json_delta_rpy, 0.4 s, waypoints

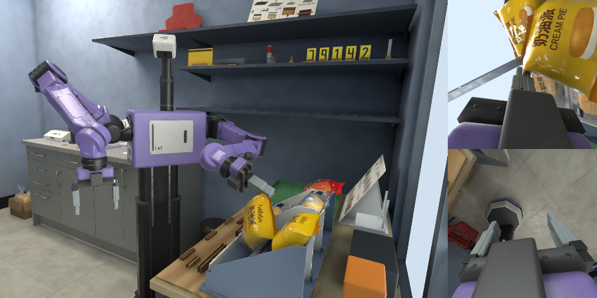R 433 -328 1030, 0 0 -100, 0 -100 0, 94. L 708 97 1109, 83 44 -35, -51 32 -80, 3. Base. Camera 1302 -370 1359, -87 47 -17, 47 88 3

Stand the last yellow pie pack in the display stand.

{"right": {"position": {"x": 0.1, "y": 0.1, "z": 0.0}}, "left": {"position": {"x": 11.6, "y": 12.1, "z": -51.4}, "rotation": {"roll": 1.7, "pitch": -3.8, "yaw": 4.1}, "grip": 0.00}}
